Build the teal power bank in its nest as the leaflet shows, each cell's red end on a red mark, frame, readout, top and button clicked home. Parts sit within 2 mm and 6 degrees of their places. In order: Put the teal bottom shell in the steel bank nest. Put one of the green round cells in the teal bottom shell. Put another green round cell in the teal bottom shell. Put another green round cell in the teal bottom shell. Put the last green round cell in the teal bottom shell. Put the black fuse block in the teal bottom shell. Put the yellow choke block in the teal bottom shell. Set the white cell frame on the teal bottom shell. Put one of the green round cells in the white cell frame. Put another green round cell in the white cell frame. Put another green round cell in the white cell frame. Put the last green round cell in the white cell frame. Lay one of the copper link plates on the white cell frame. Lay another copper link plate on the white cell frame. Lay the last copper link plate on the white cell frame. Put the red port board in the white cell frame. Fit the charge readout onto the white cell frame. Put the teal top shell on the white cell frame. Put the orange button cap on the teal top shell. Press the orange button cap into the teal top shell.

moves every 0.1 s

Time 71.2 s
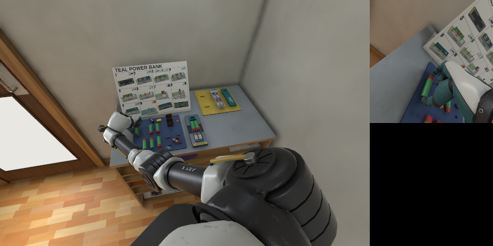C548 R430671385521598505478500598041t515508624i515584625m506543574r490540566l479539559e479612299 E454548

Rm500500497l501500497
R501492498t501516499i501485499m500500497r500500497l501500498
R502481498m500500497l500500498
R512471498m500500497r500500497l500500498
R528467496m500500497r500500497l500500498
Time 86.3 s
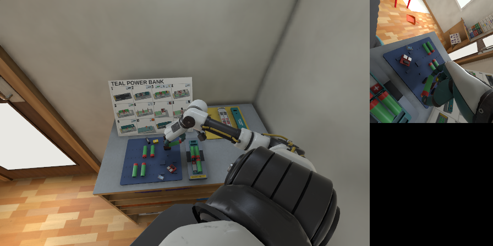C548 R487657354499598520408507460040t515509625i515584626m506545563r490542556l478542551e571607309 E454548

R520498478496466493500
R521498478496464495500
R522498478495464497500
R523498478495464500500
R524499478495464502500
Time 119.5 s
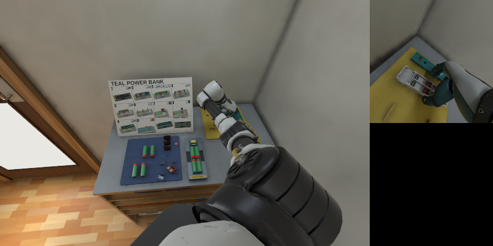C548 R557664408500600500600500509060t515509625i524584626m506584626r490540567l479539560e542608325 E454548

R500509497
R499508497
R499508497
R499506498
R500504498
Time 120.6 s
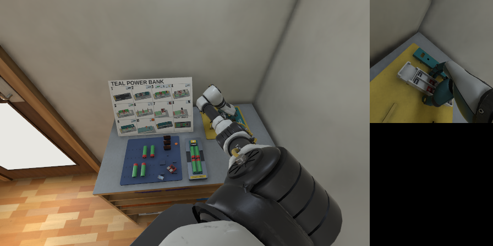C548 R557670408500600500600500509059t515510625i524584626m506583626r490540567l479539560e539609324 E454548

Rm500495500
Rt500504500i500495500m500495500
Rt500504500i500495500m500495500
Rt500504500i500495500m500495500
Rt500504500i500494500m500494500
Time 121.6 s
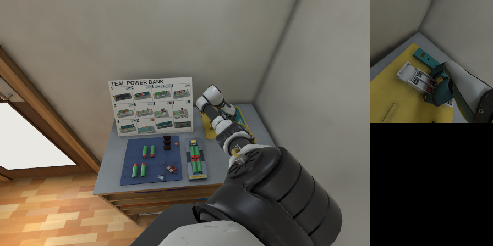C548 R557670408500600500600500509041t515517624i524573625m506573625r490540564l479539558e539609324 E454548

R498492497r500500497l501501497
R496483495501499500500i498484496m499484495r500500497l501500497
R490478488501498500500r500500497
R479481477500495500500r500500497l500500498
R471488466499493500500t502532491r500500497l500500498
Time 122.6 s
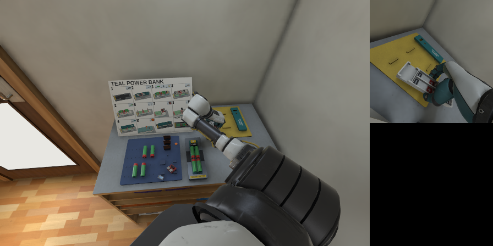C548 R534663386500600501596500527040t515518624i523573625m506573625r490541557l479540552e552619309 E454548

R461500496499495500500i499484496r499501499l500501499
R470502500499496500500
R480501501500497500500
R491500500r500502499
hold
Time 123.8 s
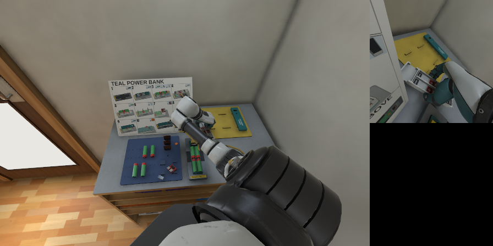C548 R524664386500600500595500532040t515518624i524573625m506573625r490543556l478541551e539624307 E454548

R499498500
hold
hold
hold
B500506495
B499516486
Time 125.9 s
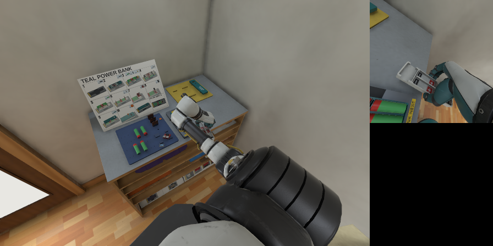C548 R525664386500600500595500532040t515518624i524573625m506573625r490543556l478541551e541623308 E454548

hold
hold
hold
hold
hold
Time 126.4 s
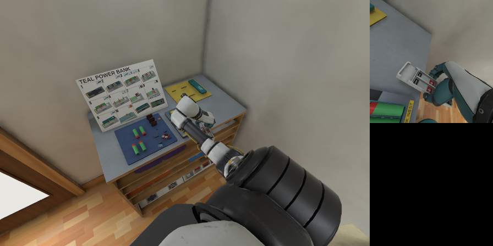C548 R523664386500600500595500532040t515518624i524573625m506573625r490543556l478541551e538623307 E454548

hold
hold
hold
hold
hold
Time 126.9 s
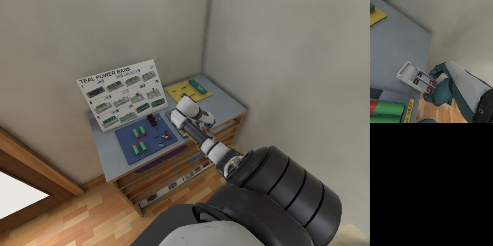C548 R524664386500600500595500532040t515518624i524573625m506573625r490543556l478541551e539623307 E454548

R491492503500498500500
R482488508500497500500
R469489516500494500500
R459495521500492500500
R452498525500491500500
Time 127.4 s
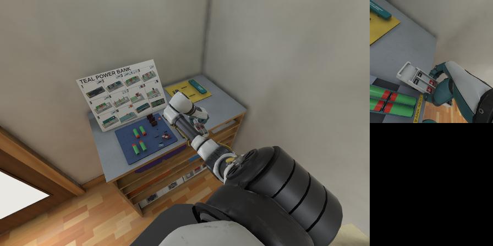C548 R513661392500600500592500539040t515518624i524573625m506573625r490543556l478541551e527623310 E454548

R452498525500491500500
R455497524501491500500
R460499521501492500500
R469503515501494500500
R480506509500496500500
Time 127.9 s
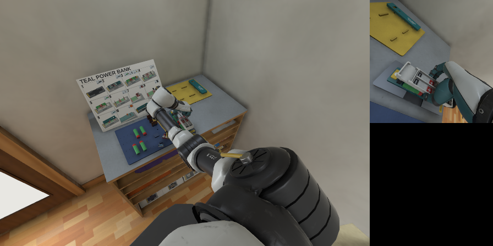C548 R492661403500600499586500552040t515518624i524573625m506573625r490543556l478541551e505614316 E454548

R491505503
hold
hold
R501498499
hold
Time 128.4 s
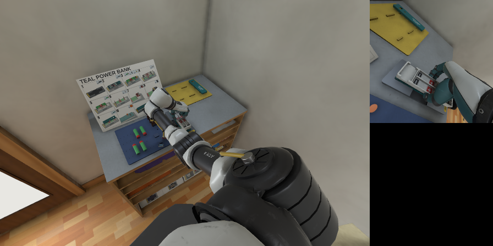C548 R490663404500600499585500553040t515518624i524573625m506573625r490543556l478541551e502613317 E454548

hold
R501500499501499500500
R502503500
R502504500
R501502499500500499500
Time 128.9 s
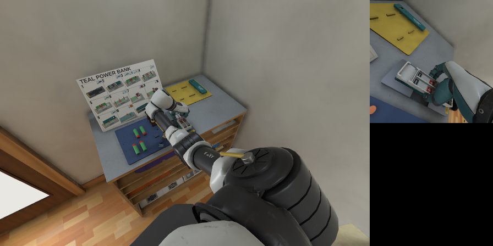C548 R491665405500600500584500554040t515518624i524573625m506573625r490543556l478541551e503613317 E454548

R500501499
R499502498
R500503498
R500502498
R501501499
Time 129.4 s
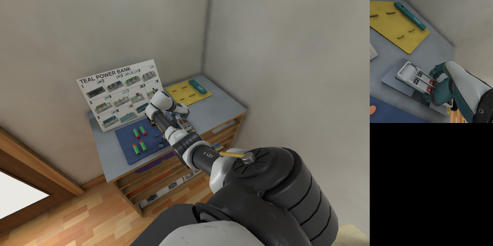C548 R491667405501600500584499554040t515518624i524573625m506573625r490543556l478541551e502613317 E454548

hold
hold
R500500499
R500502499
R500504498
R501506498
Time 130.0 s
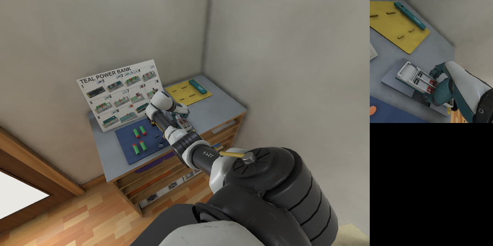C548 R490667405501600500584499554040t515518624i524573625m506573625r490543556l478541551e502612318 E454548

R501507498
R500507498
R500507498
hold
R501504498
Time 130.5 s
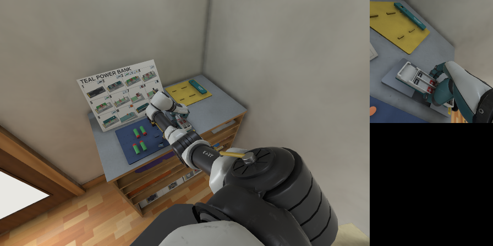C548 R490667406501600501584499554040t514518624i523572625m506572625r490543556l478541551e502612318 E454548

R501500498
R500498498
R500496498
hold
hold
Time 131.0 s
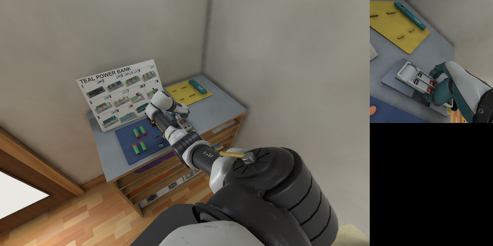C548 R491667405501600500584499554040t515518624i524572625m506573625r490543556l478541551e502613317 E454548

R500499498
R500500498
R500500498
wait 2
R500501498t504532491m499484494l500501500
R501503498
R501505498
R500507498
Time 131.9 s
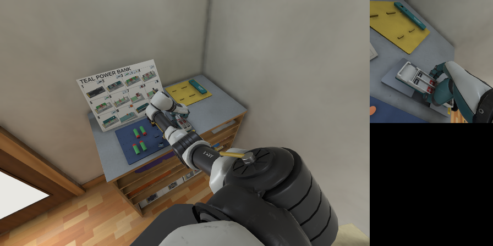C548 R491667405501600500584499554040t515517624i524572625m505572625r490543556l478542551e502613318 E454548

R500508498
R500509498
hold
hold
R500504498
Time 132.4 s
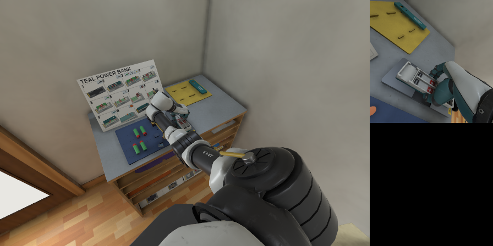C548 R490668406501600501584499554040t515517624i523572625m505572624r490543556l478542551e502612319 E454548

R500500498
R500497498
R500495498
R500495498
hold
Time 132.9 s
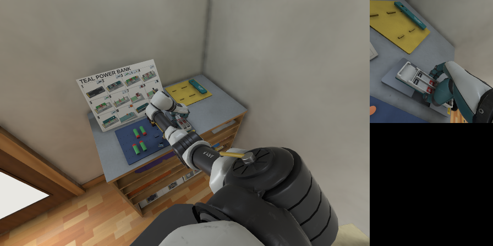C548 R491667404501600499584499554040t515517624i523572625m505572625r490543556l478542551e502613317 E454548

R500497498
R500499498
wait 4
R501499498
hold
hold
Rt501517497i499492499m500492498
Rt499500500i499500500m500499500
Rt500498500i500502500m500502500
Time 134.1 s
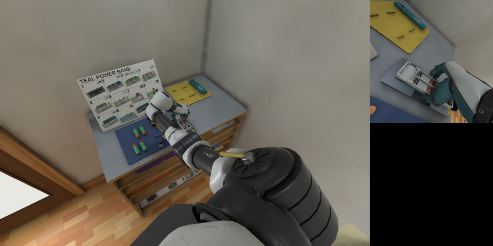C548 R491667405501600500584499554042t515516624i523573625m506573625r490543556l478542551e502613317 E454548

Rt500496500i500504500m500504500
R500499498t500491500i500511500m500511500r500499502l500499501
Ri500510500m500511500r500496504l501498505
Rt500496500m501507500r500499505l500499503
Rr500499503l501498505
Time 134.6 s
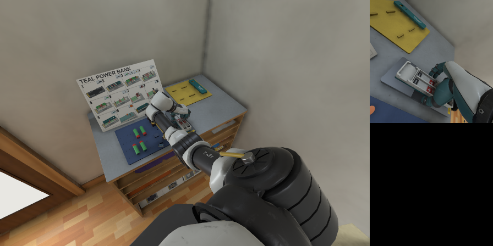C548 R491668404501600500584499554062t515507624i523584625m506584625r490541560l478541555e502613317 E454548

R500491498t500502500r500501505l501499504
R499478498
R494472497500496500500l500500502
R486474493500489500500r500500502l500500502
R475484488500481500500
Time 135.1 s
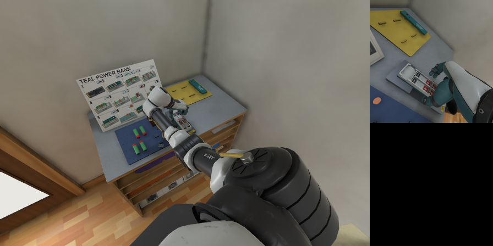C548 R487659403501600500579499562060t515509624i523584625m506584625r490541565l478539559e503614316 E454548

R466491484500474500500r500499501
R459496482500469501500r500499501
R457499481500467501500
R459504482500468501500
R464509484501472500500
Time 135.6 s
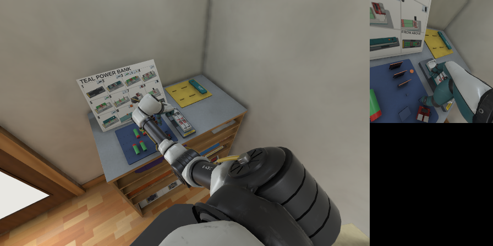C548 R469658396501600500542500591060t515509624i523584625m507584625r490540566l479539560e502621305 E454548

R473515488501479500500
R484520492500487500500
R492517496500494501500
R497508498500498501500
R500501498
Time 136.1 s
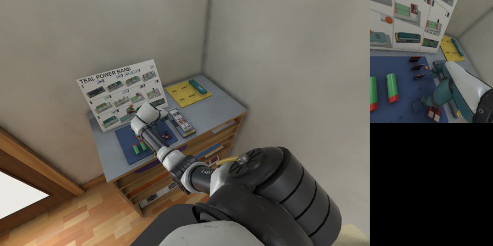C548 R461666392500600500521500598060t515509624i523584625m507584625r490540566l479539560e501624301 E454548

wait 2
R500498499
hold
Ri500501500m500499500
Rt500495501i499506501m499489497
Rt500488501i496514501m498468479
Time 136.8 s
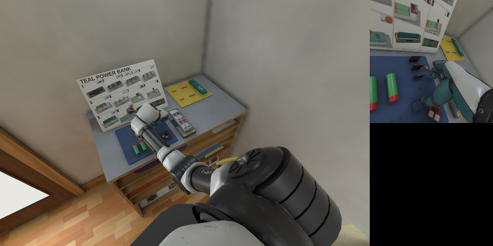C548 R461666392500600500522500598062t515506625i523588626m506578623r490540566l479539560e501624301 E454548

Rt500482499i494517499m499462461
Rt500484498i493514498m501474456
Rm502490470
Rm501499488
Rm500499496
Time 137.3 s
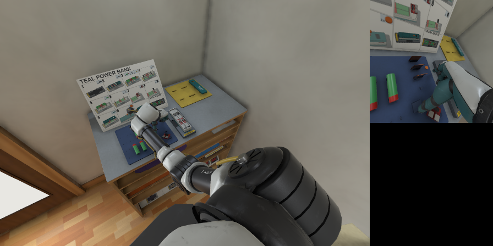C548 R461666392500600500522500598071t515488623i515604624m506544575r490540566l479539560e501624301 E454548

hold
hold
R494488497500496500500t500511501i500491501
R487479494500490500500t500514501i500488501
R476479489500482500500t500508501
R467487485500475500500t500505500
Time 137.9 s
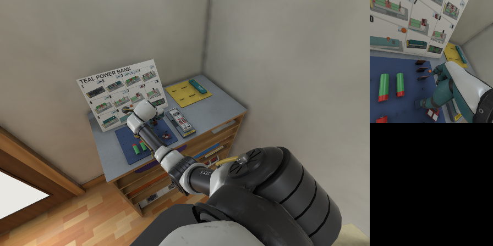C548 R455661390500600500505500600053t515500624i515591626m506543575r490540566l479539560e499624300 E454548

R458494482500469500500t500507501i500501500m500500499l500500499
R454497481501465500500t500518500i500490501m500500497r500500498l500500498
R455499481500466501500t500504500i500494500m500500499r500500499l500500499
R462501484500471501500t500509500i500486500m500500498r500500498l501500498
R473508489500480501500t500490500i500507499m500500502r500500501l501500501
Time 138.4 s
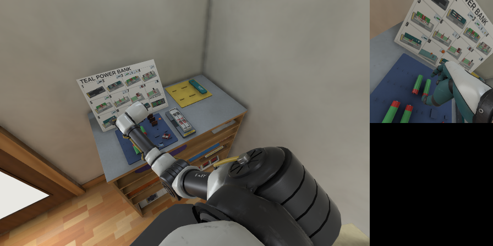C548 R434661382500600500453500588036t515511625i515581626m506543572r490540564l479539558e494623297 E454548

R484514493500488501500
R493511496500494501500t500491499i500510499r500500502
Rl500500501
R500499498
hold
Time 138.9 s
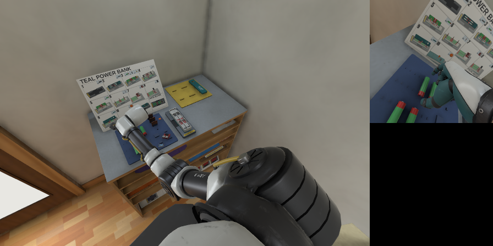C548 R431665381499600500446499584050t515502624i515591625m506543575r490540566l479539560e493623296 E454548

hold
R500504499
R499509499
R499511500500500499500
R499508500
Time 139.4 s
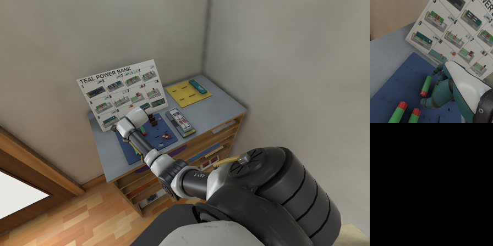C548 R431668381500600500446500584050t515502624i515591625m506543575r490540566l479539560e492622296 E454548

R499507499
R499505499
R500503499
hold
hold
hold
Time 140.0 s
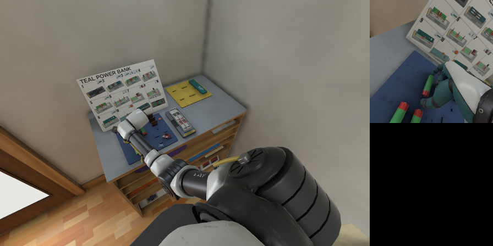C548 R431671381500600500446500584050t515502624i515591625m506543575r490540566l479539560e492622297 E454548

Rt500506500i500495500
hold
Rt500506500i500495500
Rt500505500i500495500
Rt500505500i500495500
Rt500501500i500499500
Rt500506500i500494500m500500499r500500499l500500499
Rt500512500i500488500m500500497r500500497l500500497
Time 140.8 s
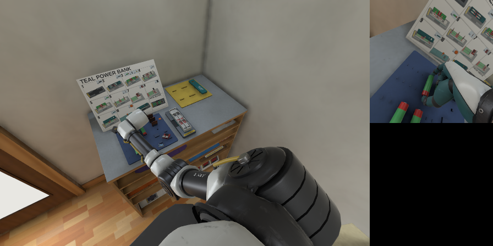C548 R431671381500600500446500584041t515509624i515586625m506543574r490540566l479539560e492622297 E454548

R500496499t501515499i501485499
R501485499m500500497r500500497l501500497
R505473501t500515499i501485499m500500497r500500497l501501497
R519466508i501485499m500500497r500500497
R536467515m500500497r500500497l500500498
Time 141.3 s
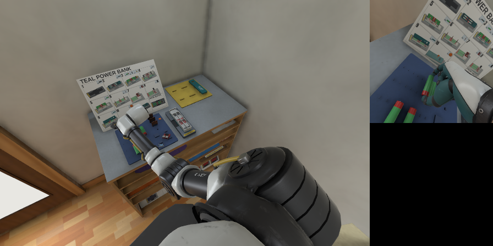C548 R434663382500600500446500584039t515510624i515584625m506543569r490540561l479540555e494623298 E454548

R552476523m501500497r500500497l500500498
R561486527
R565495529t501516499m500500497r500501497l500501498
R565497529
R564498528m500500497
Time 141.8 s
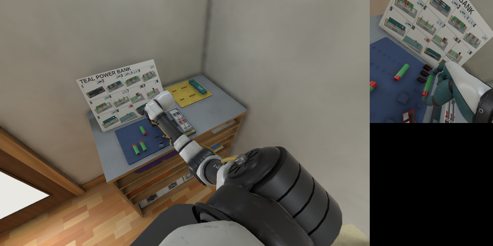C548 R459657394500600500446500584039t515510624i515584625m506544566r491540558l479540552e518623309 E454548

R562497527m500501498r499501499l500501499
R556497525
R547498521500501500500
R534503515m500501499r500502499
R521506509
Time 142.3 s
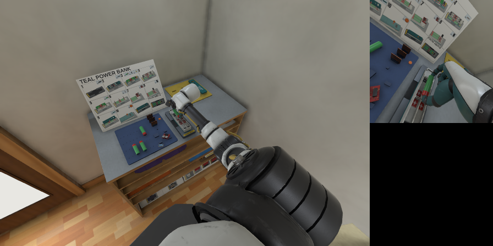C548 R487658408500600500447500585040t515510625i515584625m506545563r490542556l478542551e538616317 E454548

R510506503
hold
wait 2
R500498499
hold
R500497500
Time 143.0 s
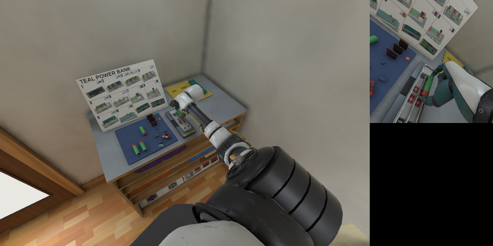C548 R490660409500600500447500585040t515510625i515584625m506545562r490543556l478542551e539616317 E454548

hold
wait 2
R499500498
R499502498
R499503498
R499502499
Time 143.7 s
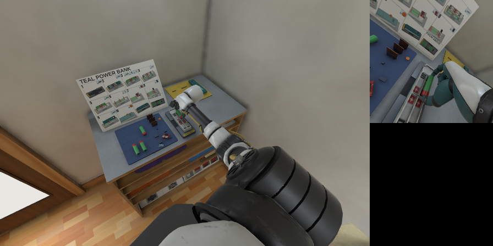C548 R490661409500600500447500585040t515510625i515584625m506545562r490543556l478542551e539616317 E454548

R499502499
R500502499
R500503499
R500503498
R499501499
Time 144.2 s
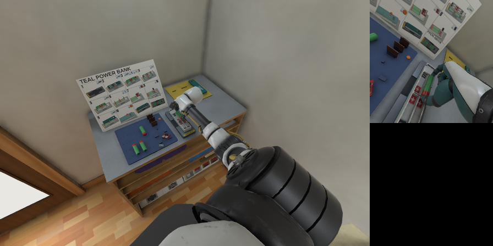C548 R490663409500600500447500585040t515510625i515584625m506545562r490543556l478542551e538617317 E454548

hold
hold
hold
Rt501508500i500492500
Rt500499500i500499500
Rt500498500i500502500
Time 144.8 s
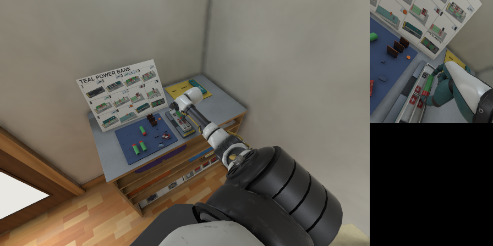C548 R490663409500600500447500585041t515509625i515585625m506545562r490543556l478542551e538617317 E454548

Rt500496500i500504500
Rt500494500i500507500m500499503r500499502l500499501
Ri500506500m500499506r500497503l500499503
Rt500497500i500503500r500499505l500499503
Rm500500506r500499503l501499506
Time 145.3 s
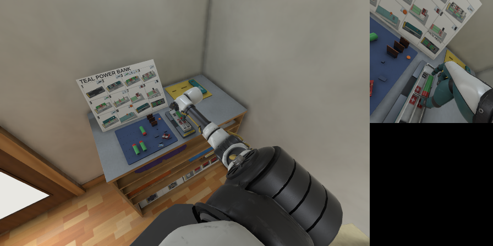C548 R490663409500600500447500585051t515502625i515592625m506544567r490541559l478541554e538617316 E454548

R497494497m500500506r500501505
R491488494r500499505l501499504
R477486488m500499503r500499505l500499502
R460491481
R444496475m500500501l500500501
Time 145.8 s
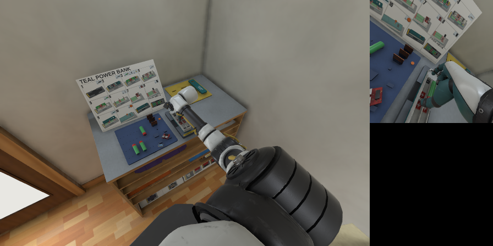C548 R484660406500600500447500585051t515502625i515592625m506544574r490540565l479539559e533619315 E454548

R436498472
R434498470
R435499470
R439499472501499500500
R446501475
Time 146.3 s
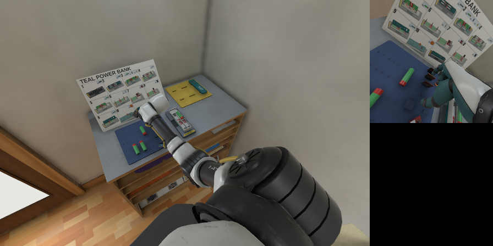C548 R453660393500600500447500585051t515502625i515592625m506544574r490540566l479539560e507623305 E454548

R460506481
R475513488
R489514494
R496508497500500501500
hold
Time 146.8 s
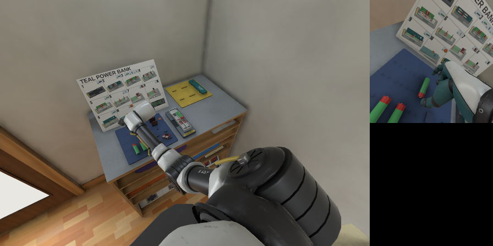C548 R439665386500600501446500584051t515502625i515592625m506544574r490540566l479539560e497623300 E454548

hold
R501503498
R501508498
R502511498
R501509499
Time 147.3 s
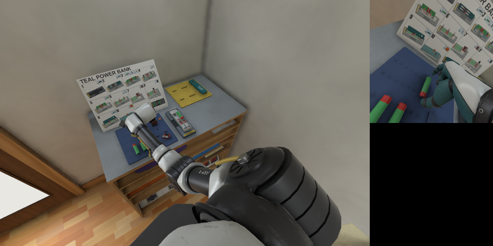C548 R439668386500600501446499584051t515502625i515592625m506544574r490540566l479539560e498623300 E454548

R501507499
R500505499
hold
hold
hold
Rt500504500i500495500
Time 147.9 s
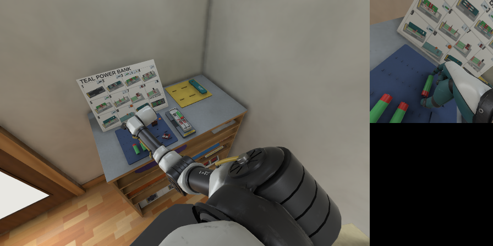C548 R439671386500600501446499584051t515502625i515592625m506544574r490540566l479539560e498623300 E454548

hold
Ri500495500
Rt500503500i500495500
Rt500503500i500495500
Rt500503500i500495500
Rt500501500i500498500
Rt501507500i501493500m500500498r500500498l500500499
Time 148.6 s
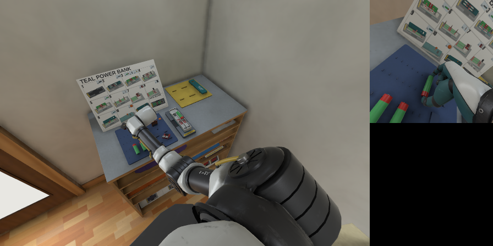C548 R439671386499600501446499584042t515507625i515584625m506544574r490540566l479539560e498623300 E454548

Rt501512499i502488499m500500497r500500497l501500497
Rt501514499i502486499m500500497
R500496499t500515499i501485499m500500497r500500497
R502486499t500516499i500484499m500500497r500500497l501500498
R506474501m500500497l501500498
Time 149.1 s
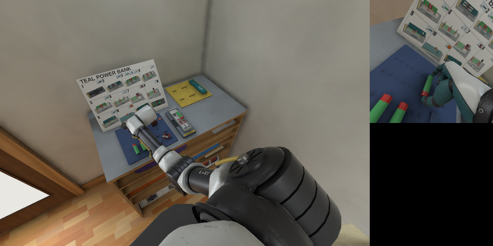C548 R439670386499600500446499584040t515508624i516583625m506544570r490540563l479539557e498623300 E454548

R519466507t501516499m500500497r500500497l500500498
R534466514m500500497r500500497l500500498
R551475521
R561486525m500500497r500501497l500501498
R565494526
